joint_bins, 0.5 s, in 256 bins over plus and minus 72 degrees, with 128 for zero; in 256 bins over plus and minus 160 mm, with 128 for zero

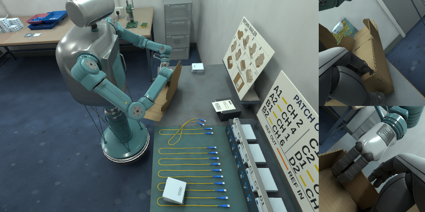R joints 47 17 -52 98 59 -62 -28, 459 51 871, 12 20 -97, 14 97 21, 70, tips 15 -1 124, 22 86 127, 5 83 125. L joints 43 39 -50 104 82 -70 -51, 405 108 830, -1 -7 -100, 9 99 -7, 15, tips 15 -31 124, 21 -61 125, 4 -62 126. Torso joints 291. Base. Camera 457 -878 1621, -7 68 -73, 100 2 -7

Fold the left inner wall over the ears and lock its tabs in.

127 129 128 128 128 129 127 202 128 128 128 128 135 127 127 138 128 128 128 128 128 128 128 128 40 128 128 128 128 127 128 128 128 128 128 128 128 128
